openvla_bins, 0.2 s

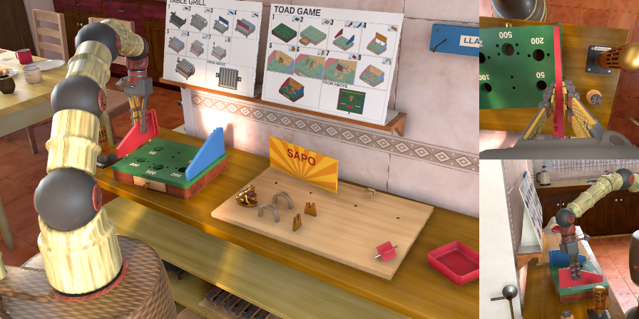R -348 -114 1769, -1 94 35, -86 -19 47, 11. Base. Camera 829, -6 -89 -46

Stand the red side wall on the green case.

129 128 127 128 128 128 0 128 128 128
